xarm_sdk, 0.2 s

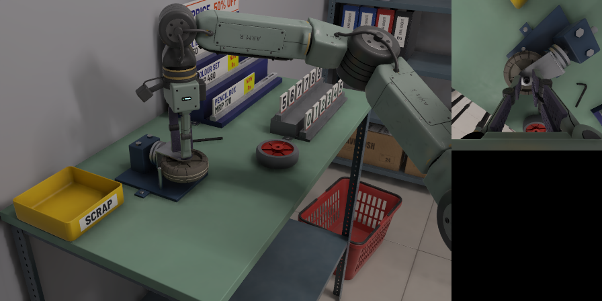R 728 -248 98, -1 0 -100, 42 -91 0, 20. Base. Camera 563 602 559, 8 -87 -48, -100 -9 0
arm.set_servo_cartesian([728.3, -248.2, 97.9, -180.0, 0.4, 24.7])
arm.set_gripper_position(142)
base.move(0.0, 0.0, 0.0)

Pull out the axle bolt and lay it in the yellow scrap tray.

arm.set_servo_cartesian([728.3, -248.1, 97.9, -179.9, 0.4, -2.9])
base.move(0.1, 0.0, 0.0)
